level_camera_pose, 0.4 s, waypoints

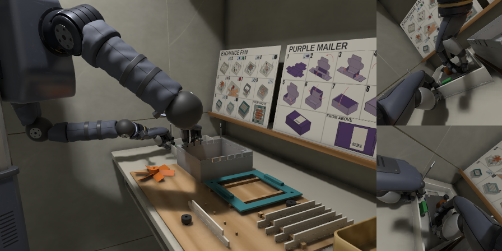R -9 348 1152, 5 99 13, 30 -13 94, 20, tips 14 29 125, 25 61 126, 6 67 126, -9 40 66, -21 39 60. L -91 366 1199, 41 86 28, -69 50 -52, 0, tips 13 -52 119, 16 -62 124, 7 -45 63, -10 -43 56, -22 -42 51. Base. Camera 1189, -1 22 98, 100 3 0
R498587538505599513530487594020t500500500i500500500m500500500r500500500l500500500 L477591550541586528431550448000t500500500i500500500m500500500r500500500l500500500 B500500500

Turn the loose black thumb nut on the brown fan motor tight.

R498587539513599505592486537002t502514496i498494498m500491497r500500496l500500497 L477594550540587528430549447000t512473481i515554458
